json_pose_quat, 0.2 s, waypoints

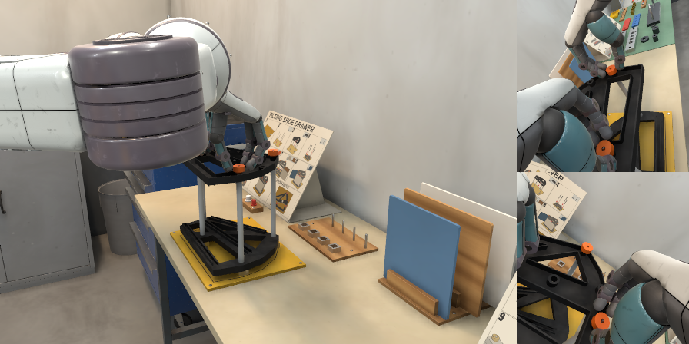R 679 -106 279, -1 -1 -100, 100 6 -1, 26, tips 21 36 152, 34 81 154, 9 83 154. L 645 75 279, -1 0 -100, -57 82 1, 24, tips 23 -37 152, 34 -80 154, 8 -81 154. Base. Camera 330 -981 547, 40 87 -30, 91 -42 -1
{"right": {"position": [0.679, -0.106, 0.279], "rotation": [0.002, 0.687, 0.726, -0.008], "gripper": 0.026, "thumb": [0.021, 0.036, 0.152], "index": [0.034, 0.081, 0.154], "middle": [0.009, 0.083, 0.154]}, "left": {"position": [0.645, 0.075, 0.279], "rotation": [0.005, 0.297, -0.955, -0.003], "gripper": 0.024, "thumb": [0.023, -0.037, 0.152], "index": [0.034, -0.080, 0.154], "middle": [0.008, -0.081, 0.154]}, "base": [0.000, 0.000, 0.000]}

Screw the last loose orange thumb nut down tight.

{"right": {"position": [0.680, -0.107, 0.279], "rotation": [-0.001, 0.549, 0.836, -0.004], "gripper": 0.027, "thumb": [0.021, 0.034, 0.152], "index": [0.034, 0.081, 0.155], "middle": [0.009, 0.082, 0.154]}, "left": {"rotation": [0.002, 0.460, -0.888, 0.000], "gripper": 0.025, "thumb": [0.022, -0.035, 0.153], "index": [0.034, -0.081, 0.155]}}
